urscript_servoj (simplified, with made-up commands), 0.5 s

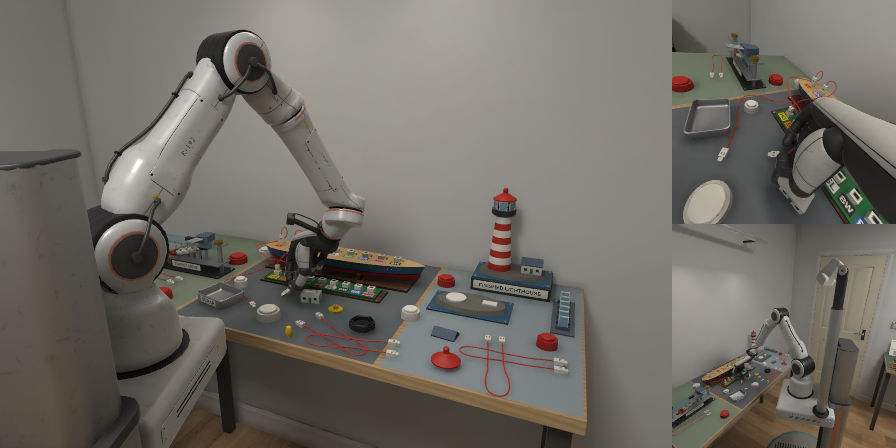R joints 39 35 111 -103 -59 95, 537 -158 23, -12 34 -93, 93 38 2, 4, tips 25 48 155, 26 85 157, 9 61 105, -14 57 93, -31 55 84. Torso joints 554. Base. Camera -574 -410 534, 95 11 -29, 11 -99 -2
servoj([0.6750, 0.6056, 1.9289, -1.8031, -1.0340, 1.6569])
rq_move(248)
set_thumb([0.025, 0.048, 0.155])
set_index([0.026, 0.085, 0.157])
set_middle([0.009, 0.061, 0.105])
set_ring([-0.014, 0.057, 0.093])
set_little([-0.031, 0.055, 0.084])
set_torso([0.554])
set_base([0.000, 0.000, 0.0000])

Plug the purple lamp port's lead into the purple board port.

servoj([0.6345, 0.4567, 2.1854, -1.4906, -0.7875, 1.0401])
set_thumb([0.025, 0.047, 0.155])
set_index([0.025, 0.085, 0.156])
set_middle([0.008, 0.062, 0.105])
set_little([-0.030, 0.055, 0.084])
